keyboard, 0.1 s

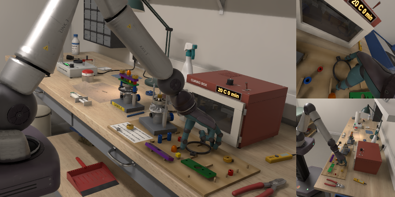R 186 427 883, 0 100 0, 97 0 23, 89, tips 15 -4 125, 23 99 126, 6 101 125, -10 40 66, -21 39 59. Base. Camera 456, 2 31 95, 100 -7 0

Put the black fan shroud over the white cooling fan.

> thumb 0 -4 -2 index 0 -1 0 ring 0 0 2 little 0 0 2
